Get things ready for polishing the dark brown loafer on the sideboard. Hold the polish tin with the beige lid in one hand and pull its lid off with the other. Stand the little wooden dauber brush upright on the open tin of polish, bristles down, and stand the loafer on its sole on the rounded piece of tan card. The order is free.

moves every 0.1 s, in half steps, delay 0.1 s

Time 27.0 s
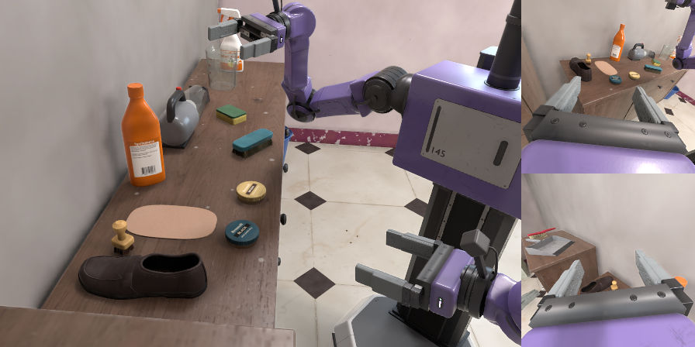C532 R484558466429507430430484570094e537625547 L550611369423517562563500578094e663560352

hold
R501514504502496498500 L496506513
R501538508505490493500 L489516532500498502500
R504572514508482487500 L479528558503498504500
R507600519511478482500 L470536580503496506500
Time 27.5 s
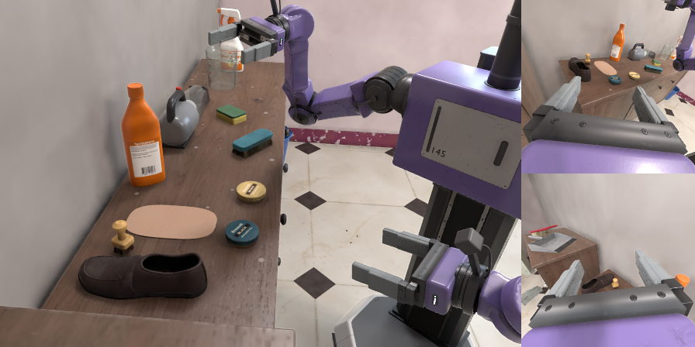C532 R484562467431510428427485567094e539627547 L548613373423517561562500578094e662561352

R510618525513476480500 L467544595505496505500
R514624524515476479500 L466548601505494505500
R518624525517476481500 L466548601505494505500
R520624525518478483500e577536512 L466548601503496506500e454560491
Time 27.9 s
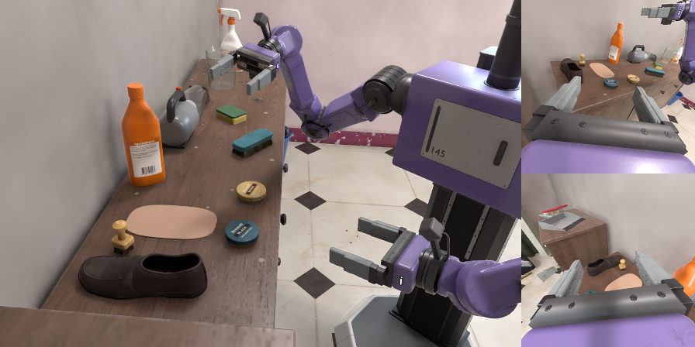C532 R486584471445524420417490554094e549639546 L542621390421512560560500580094e657567350

R523624527518482483500e581530515 L466548601503496506500e449568496
R525624526516484485500e581522515 L466550603503496506500e445576501
R526624526516486485500e579518516 L466550603505494505500e446584505
R526622526516488485500e578510516 L466548601505494505500
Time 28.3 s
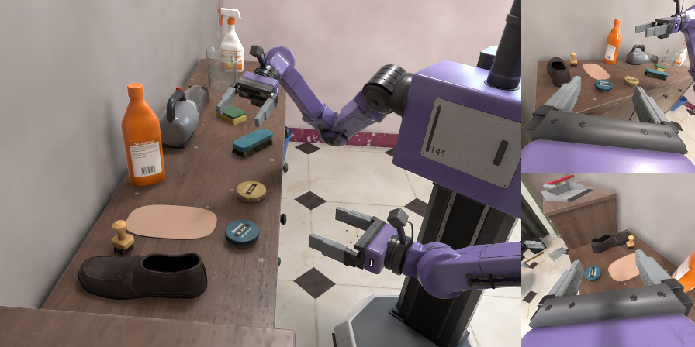C532 R491610476459538417409494542094e568647548 L535631411419507557558500582094e645584349

R528622526518490487500 L466548601505494505500
R530622525516490487500 L464548601503494506500
R533620527516490487500 L466548601503494506500
R530616525516492487500 L465546597503494506500
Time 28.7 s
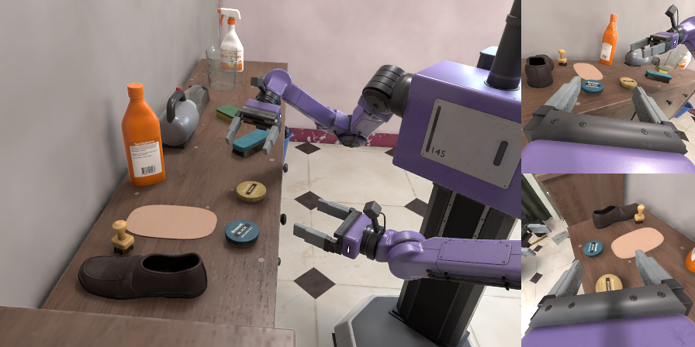C532 R496630480467548419407497536094e579648550 L530639428417504555555500583094e636595353

R526598522515494492500e553488512 L471540582503496506500
R521576517511496494500e538488510 L478530562
R514546510 L486518537500498502500
R507520505504498497500 L495510517500498502500
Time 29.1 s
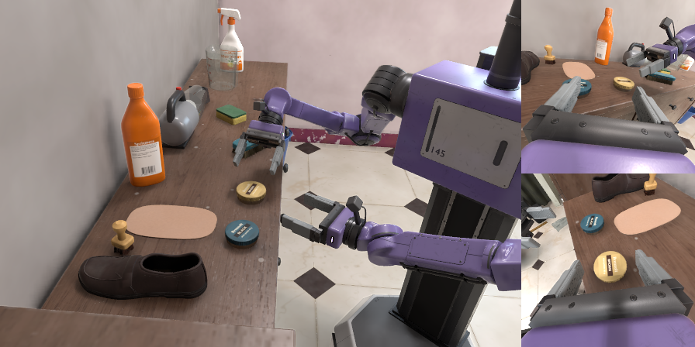C532 R500647484473556422406499533094e590646551 L525646442416500554554500584094e626605361

R502504502
hold
hold
R496510488
R492522477
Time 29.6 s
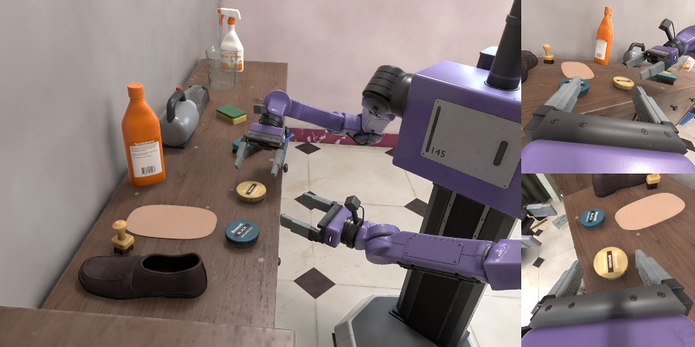C532 R501648485474557422405500532094e591646552 L524647443415500553553500585094e625607363

R488538465
R488546465
R492544473
R495536485
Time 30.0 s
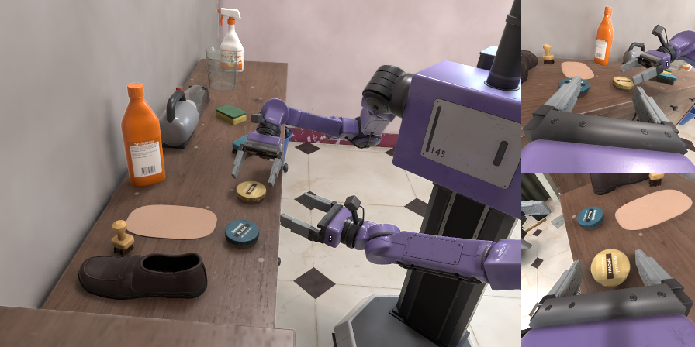C532 R499654479474557422405500532094e589648549 L524647443415500553553500585094e625607363

R499520494
R500508498
hold
hold
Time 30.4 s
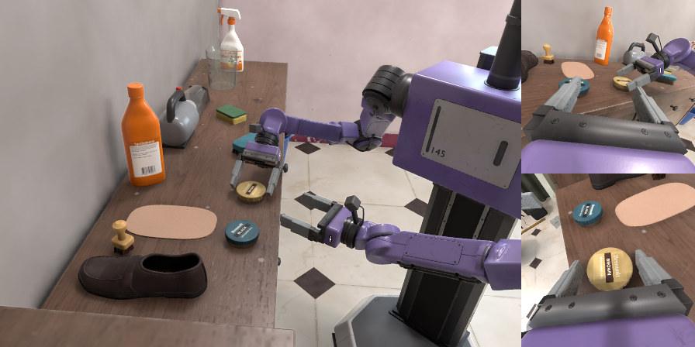C532 R498659477473557422405500532094e589649548 L524647443415500553553500585094e625607363

R500500500500500500460
R500500500500500500460
R500500500500500500460
R500500500500500500490
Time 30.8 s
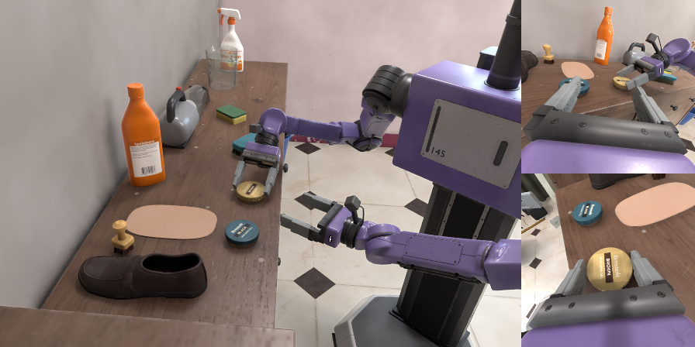C532 R498659477473557422405500532079e589649548 L524647443415500553553500585094e625607363

R500500500500500500490
R500500500500500500490
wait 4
R500474498
R501448492e480492511 L498498500
R503424471500496500500e458490513 L487498508
R508418446500494500500e438492508 L472498517
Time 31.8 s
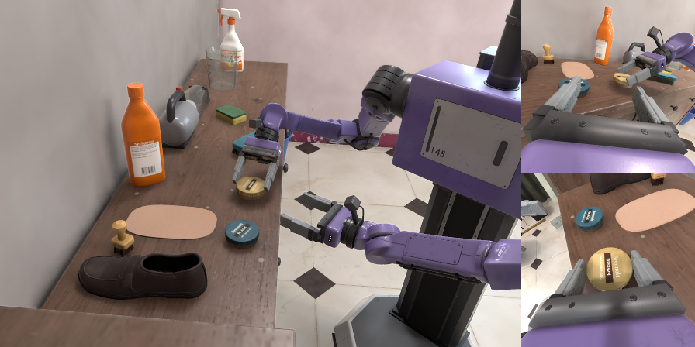C532 R498653477473557422405500532079e588649549 L524646443415500553553500585094e625607363

R509428419498490500500e424498496 L457500525
R511448405498490500500e421500488 L450502530
R511468415498490500500 L455502525
R510480436 L467500520
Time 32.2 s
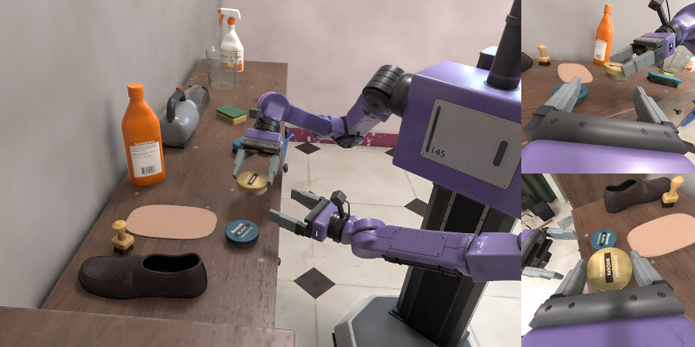C532 R500642462478557421404500527079e575648549 L517647448415500553553500585094e620608368

R506488465500496500500 L484498511
hold
hold
hold
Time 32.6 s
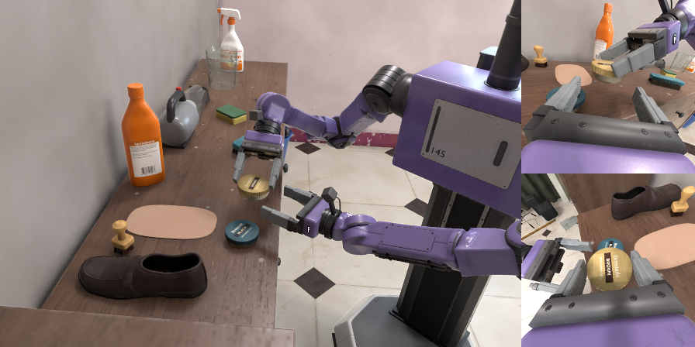C532 R501640456480557420403500524079e568647548 L513646450415500553553500585094e617609372

L482500511
L459500523
L441500536
L434500541
R500500500 L441500538
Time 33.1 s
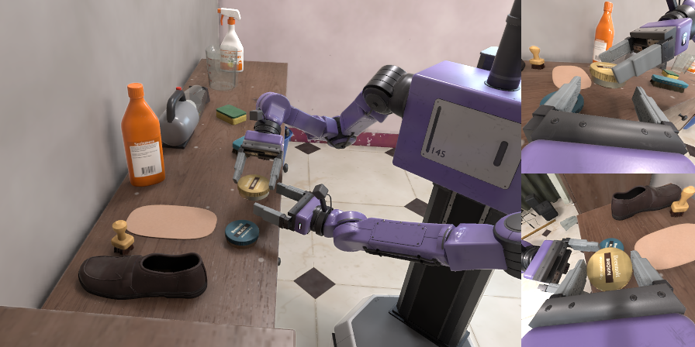C532 R501640456480557420403500524079e568647548 L507646454415500553553500585094e613610377

L454498528
L472500515
hold
L498500500
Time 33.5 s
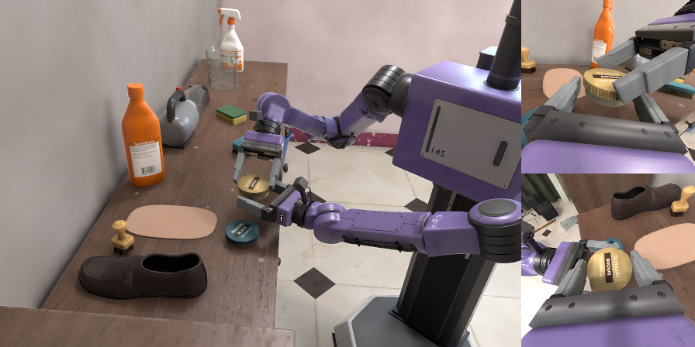C532 R501640456480557420403500524079e568647548 L498646460415500553553500585094e608612387

hold
hold
L500500500500500500460
L500500500500500500460
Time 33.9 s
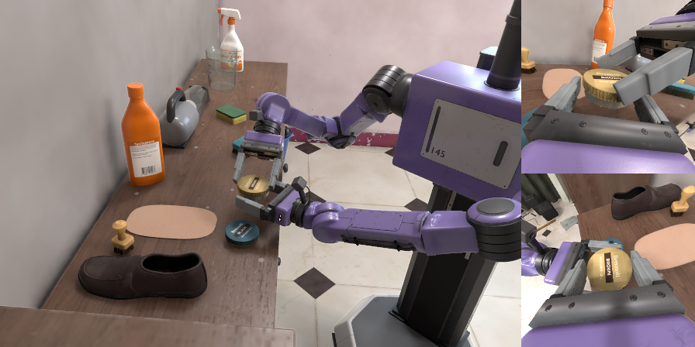C532 R501640456480557420403500524079e568648548 L498646460415500553553500585094e608612388

L500500500500500500460
L500500500500500500490
L500498500500500500490
L500498500500500500490
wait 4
R502490500 L500500500
R502480500
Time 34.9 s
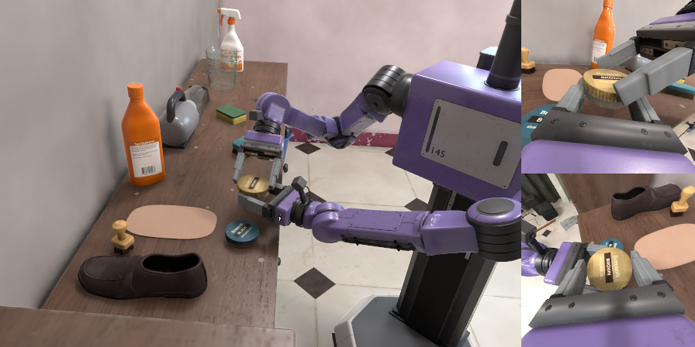C532 R500640456480557420403500524079e568648548 L498646460415500553553500585074e608612388

R502470500
R500468500
R500470500
R500474500
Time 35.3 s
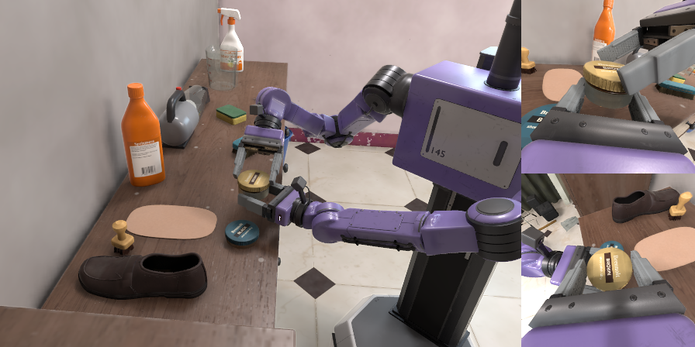C532 R501635456480557420403500524079e565647548 L498646460415500553553500585074e608612388

R500482500
hold
hold
hold
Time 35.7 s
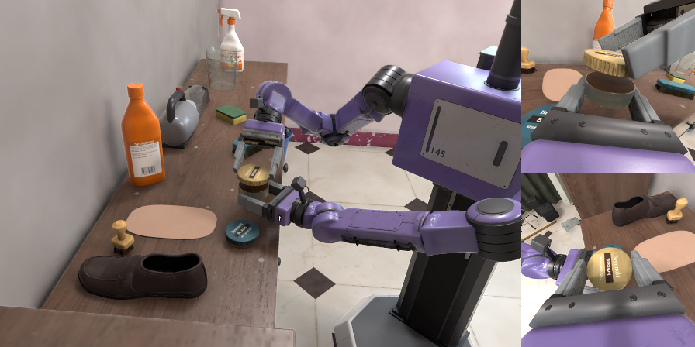C532 R501632456480557420403500524079e563646548 L498646460415500553553500585074e608612388

R480500515500508500500
R458502531500516500500
R430504554500526500500
R412506567500532500500
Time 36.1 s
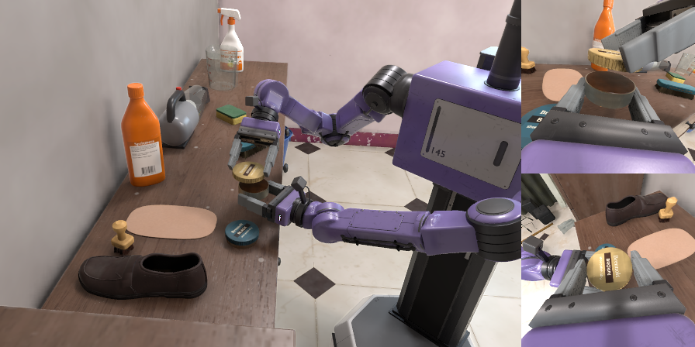C532 R496632459475557422405500530079e563646548 L498646460415500553553500585074e608612388

R401506577500536500500e500498502
R399512577500536500500e496496501
R403526574500536502500e502502498
R412548569500534502500
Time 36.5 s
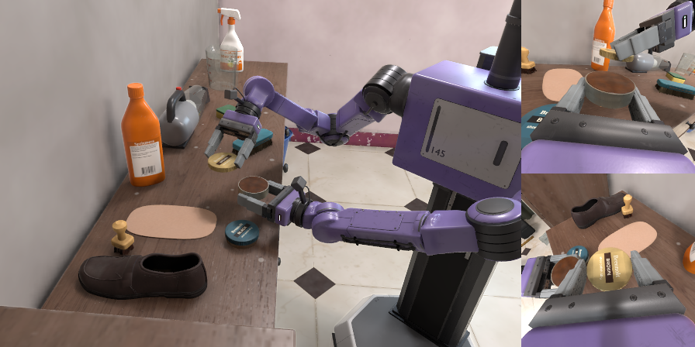C532 R478634473459557429413501550079e563646548 L498646460415500553553500585074e608612388

R435576551500526502500
R461598533500516500500
R484608515
R495602505e538524482
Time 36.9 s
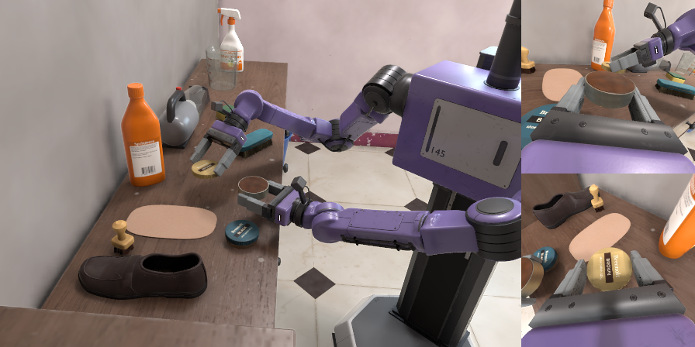C532 R467648482449557435421500562079e567649545 L498647460415500553553500585074e608612388

R500578500
R502554500
R502528500
hold
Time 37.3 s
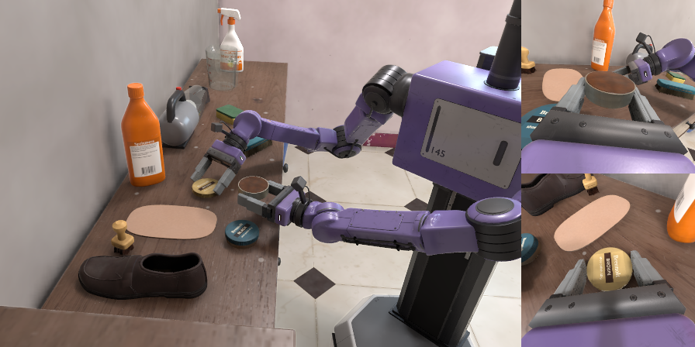C532 R467662482449557435422500562079e572653542 L498646460415500553553500585074e608612388

hold
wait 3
R500496500
hold
hold
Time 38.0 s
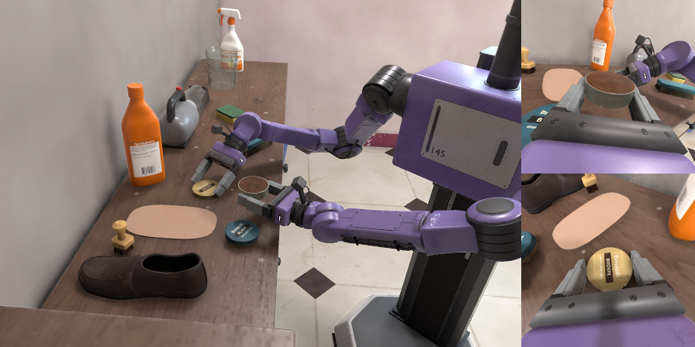C532 R467662482449557435422500562079e573653541 L498646460415500553553500585074e608612388

hold
R502500498500500500516
hold
hold
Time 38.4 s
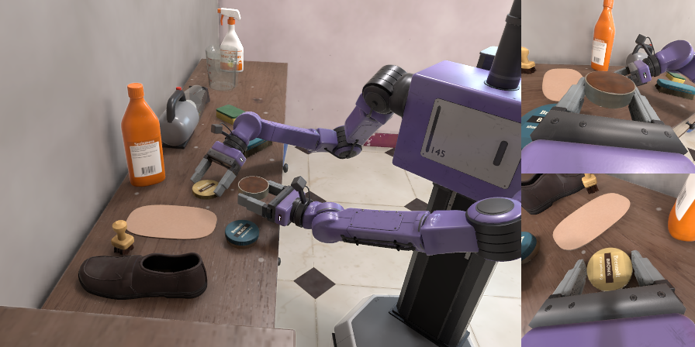C532 R467662482449557435422500562094e572653541 L498646460415500553553500585074e608612388

R500500500
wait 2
R500476500
R500450500
R502418500
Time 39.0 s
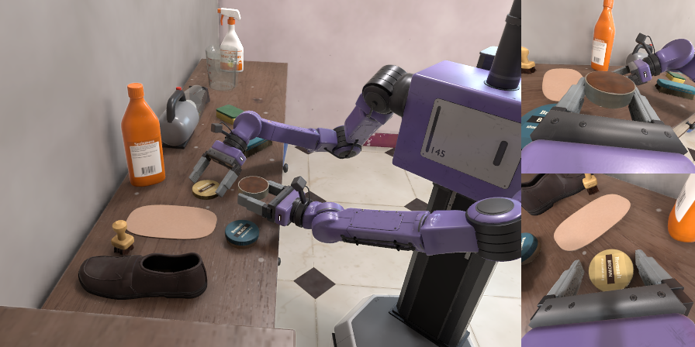C532 R467660482449557435422500562094e572653541 L498647460415500553553500585074e608612388

R507402495500498500500e465472524
R520394485500492502500
R538398470500486500500
R561420452500478500500
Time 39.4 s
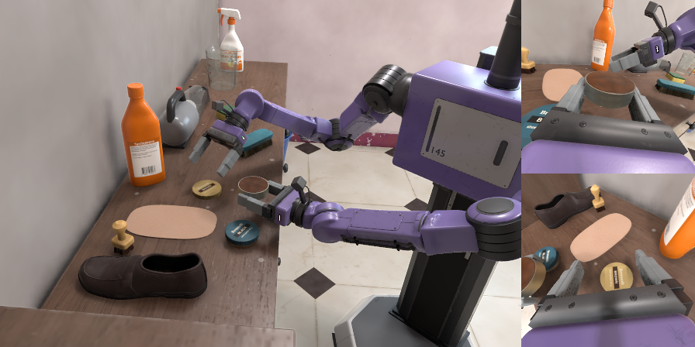C532 R469642481450557434420500560094e567649545 L498646460415500553553500585074e608612388

R579442437500472500500
R592468428500466500500
R597484426500464500500e501496506
R601494423500464500500e503496506
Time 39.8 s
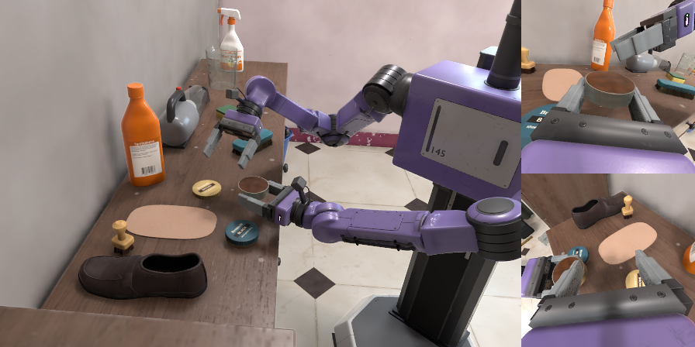C532 R483632469463557427411500545094e564646547 L498646460415500553553500585074e608612388

R595502426500464500500
R574522444500472500500
R549544464500482500500
R524554484
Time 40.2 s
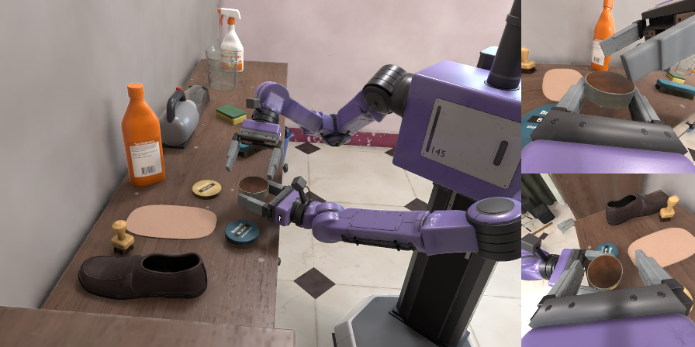C532 R499634457478557421404499527094e564646548 L498646460415500553553500585074e608612388

R509548494498496498500
R502530500
hold
hold
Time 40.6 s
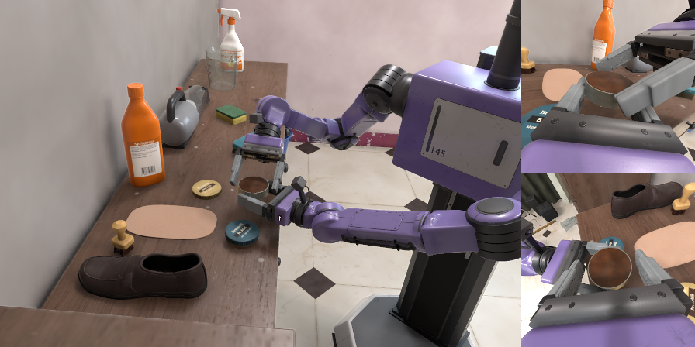C532 R501642456480557420403500524094e570648547 L498646460415500553553500585074e608612388

hold
R500500500502500500460
R500500500502500502460
R500500500500500502460
R502500500500500500490
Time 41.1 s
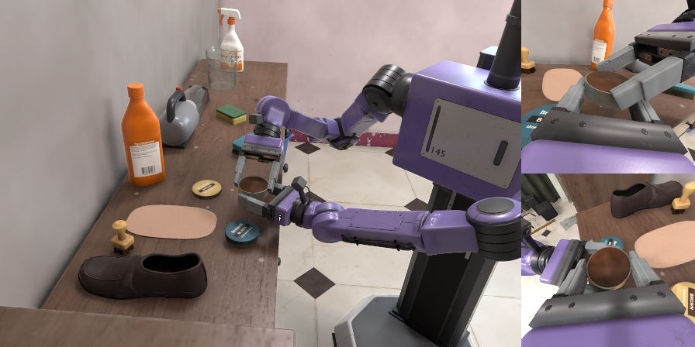C532 R500642456480557420403500524074e570648547 L498646460415500553553500585074e608612388

R502498500500500500490
R502498500500500500490
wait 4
L500500500
hold
hold
hold
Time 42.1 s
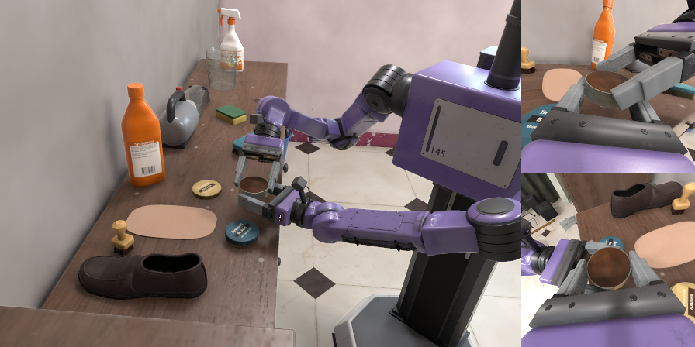C532 R501642456480557420403500524074e570648547 L498646460415500553553500585074e608612388

L500500500500500500520
hold
hold
R500500500
hold
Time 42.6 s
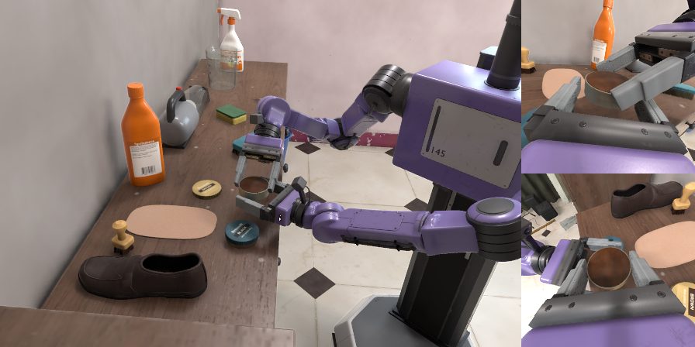C532 R501642456480557420403500524074e570648547 L498646460415500553553500585094e608612388

hold
L522500486
L546500472
L576498453
R502498500 L592498443500500500500
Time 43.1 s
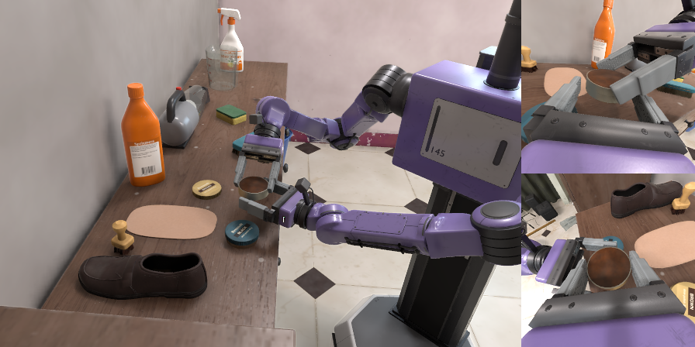C532 R500642456480557420403500524074e570648547 L501647458415500553553500585094e610612383

R500502510 L603498435500500498500
R498506525500502500500 L604496431500500498500e572470409
R495510543500504500500 L599490423497498494500
R495514556500506500500 L594486416494496491500
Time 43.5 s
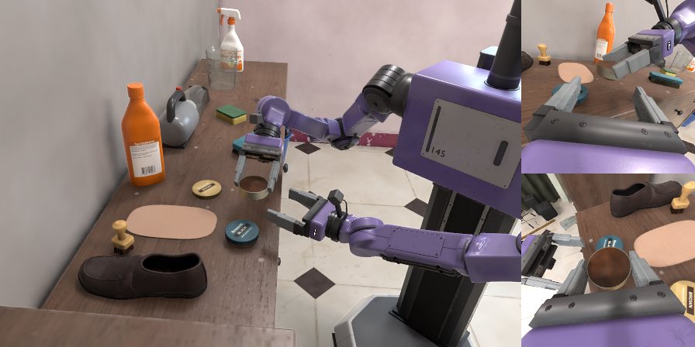C532 R500642457480557420403500525074e571648547 L519646446415501552552500585094e621609366

R492518566500508500500 L585480409492494485500
R493522570500508500500 L580478404489494484500
R493532568500508500500 L575476401489494480500
R493542560502508500500 L573476399489492480500
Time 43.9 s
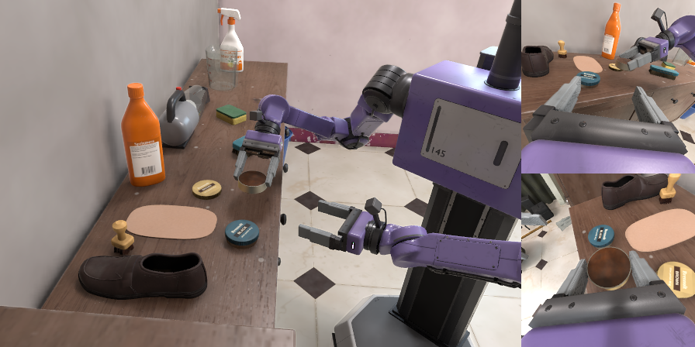C532 R499646469476556421404500529074e580648549 L535643429413510549549500587094e636597353

R494552539 L573476399491492479500
R497556521 L573476399491492479500
R499552506 L573478401491492479500
R500542502e516500497 L570478406491492479500
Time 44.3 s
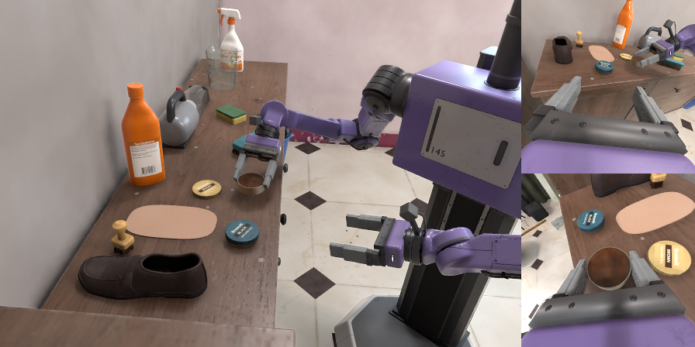C532 R498654477473557422405500532074e588649548 L548639411413525544545500589094e655583346

R500530502 L557482424491494483500
R500520500 L542486445494496487500
R500512500 L521494468
hold
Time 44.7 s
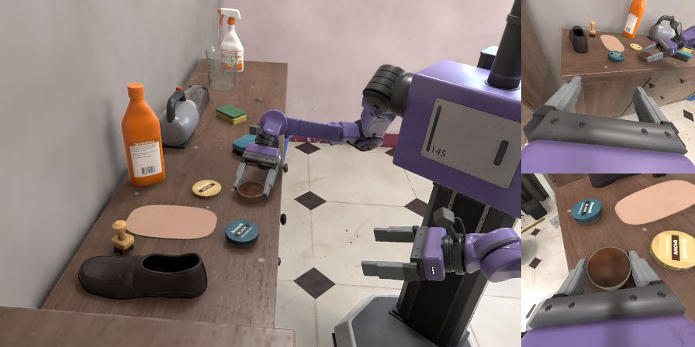C532 R499661477473557422405500532074e590649548 L559635396415536538541500591094e673576345

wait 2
L500500500
hold
R500500500500500500500
R500500500500500500521
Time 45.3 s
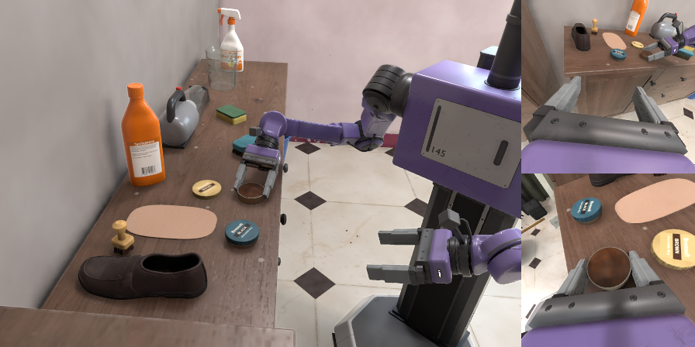C532 R498661477473557422405500532074e590649548 L560635394415537538541500591094e675576345

hold
hold
hold
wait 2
Re503516481
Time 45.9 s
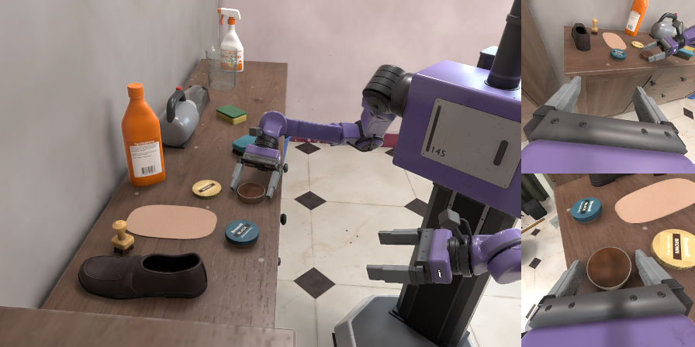C532 R498661477473557422405500532094e590649548 L560635394415537538541500591094e675576345

Re507542442
Re507562406
Re504564388
Re497556383
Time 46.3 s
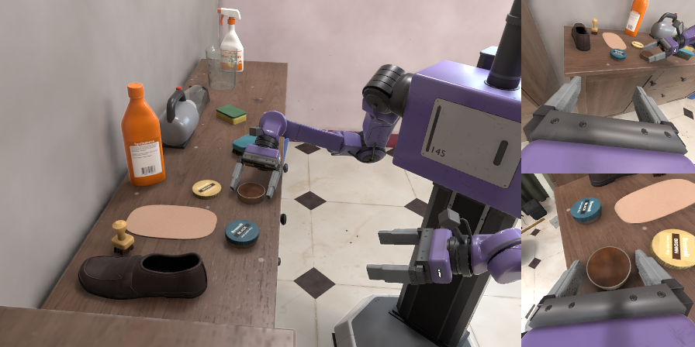C532 R498661478473557422405500532094e591655539 L560635394415537538541500591094e675576345

Re491544384
R500500500e485534385
Re482524389
Re479516394
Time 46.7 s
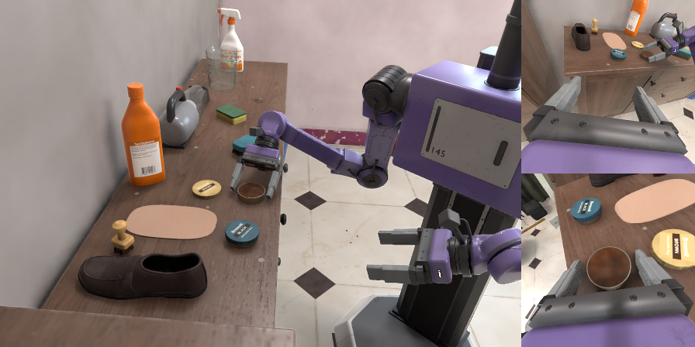C532 R498661478473557422405500532094e590664517 L560635394415537538541500591094e675576345

Re478506400
R500496498e476500413
R497474492
R489450484502502500500
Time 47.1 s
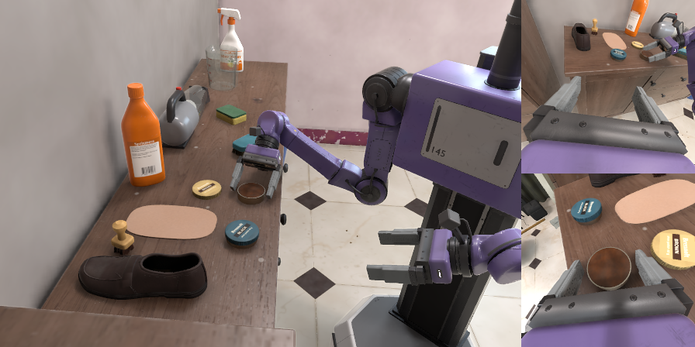C532 R498661477473556422405500532094e586666499 L560635394415537538541500591094e675576345

R466434467504510499500
R439436451504518497500
R413452437506528497500
R397472429508534497500e432476416
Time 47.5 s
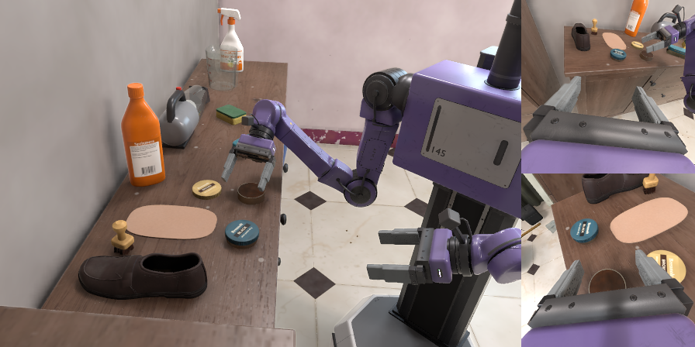C532 R491650471468558425408500539094e577666495 L560635394415537538541500591094e675576345

R391484426508536497500e441468400
R391488424508538497500e447460399
R393488424509540494500e454452406
R398488419509542494500
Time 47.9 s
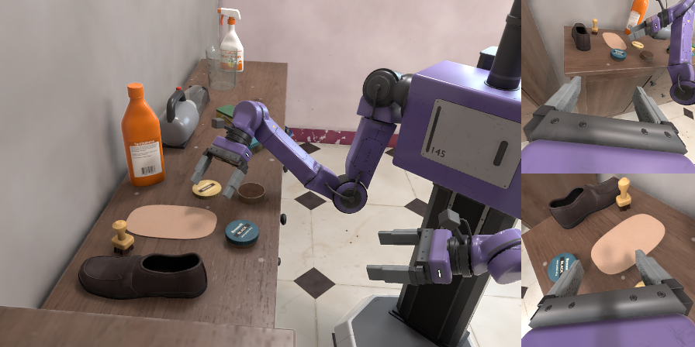C532 R471647458455563437419500559094e565660480 L560635394415537538541500591094e675576345

R409486415509542494500
R423484411509544494500
R439482409509544492500
R453482408507546493500
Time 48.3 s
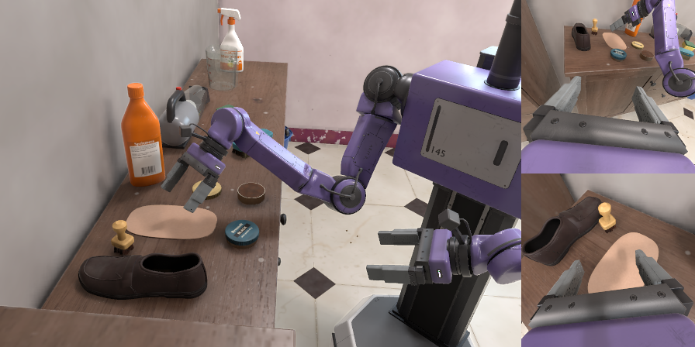C532 R454644442444569454437500578094e558650464 L560635394415537538541500591094e675576345

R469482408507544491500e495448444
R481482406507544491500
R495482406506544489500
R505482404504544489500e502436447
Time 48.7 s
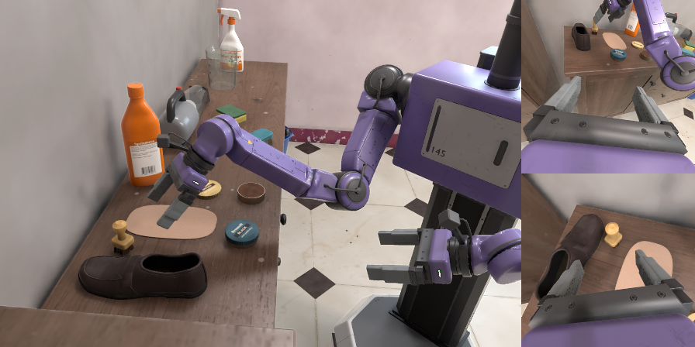C532 R448641426438574474462500592094e556640453 L560635394415537538541500591094e675576345

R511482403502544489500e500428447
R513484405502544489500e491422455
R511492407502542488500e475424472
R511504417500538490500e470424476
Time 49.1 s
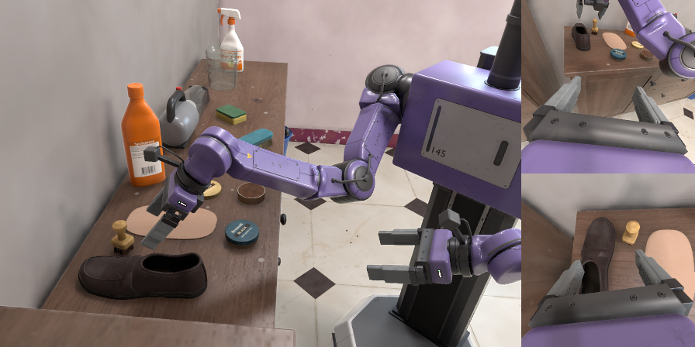C532 R450638408439579493489500599094e555627444 L560635394415537538541500591094e675576345

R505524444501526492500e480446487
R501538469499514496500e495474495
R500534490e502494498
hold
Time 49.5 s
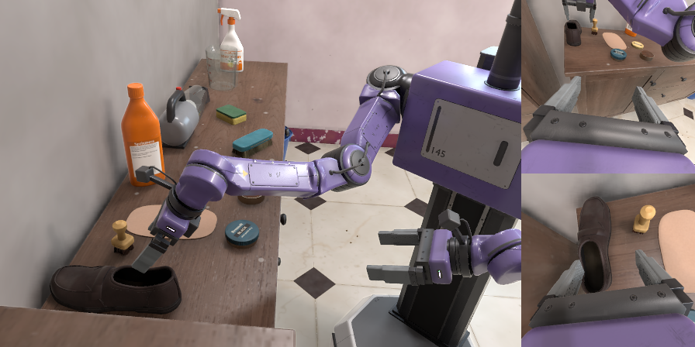C532 R450643398443582503505500600094e551616441 L560635394415537538541500591094e675576345

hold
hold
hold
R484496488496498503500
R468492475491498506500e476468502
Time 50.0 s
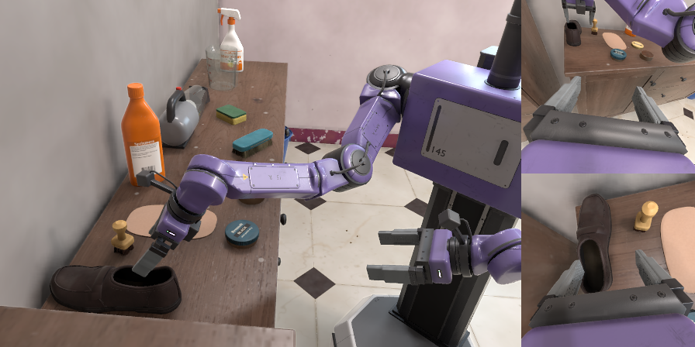C532 R450643398443582503505500600094e551616441 L560635394415537538541500591094e675576345

R454492463485500506500e462448504
R453496457483500507500e453442510
R462512464487498506500e458456515
R474528476491498506500
